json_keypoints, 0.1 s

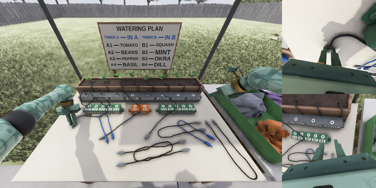R 559 -426 197, 48 16 -86, 33 -94 1, 34. L 478 442 20, -49 -9 -87, 20 -98 -1, 14. Base. Head 0 43. Camera 158 0 575, 73 0 -68, 0 -100 0
{"right": {"points": [501.5, -445.3, 300.9, 550.1, -400.8, 197.0, 568.1, -451.6, 197.7]}, "left": {"points": [536.5, 452.7, 123.9, 481.6, 425.1, 19.4, 474.8, 458.5, 19.7]}, "base": [0.0, 0.0, 0.000], "head": [-0.002, 0.750]}

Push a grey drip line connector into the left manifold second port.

{"right": {"points": [501.6, -445.3, 300.8, 550.2, -400.8, 197.0, 568.2, -451.6, 197.6]}, "left": {"points": [530.9, 449.2, 147.1, 482.8, 429.8, 38.4, 479.0, 449.4, 38.5]}, "base": [-0.1, -0.1, 0.000]}
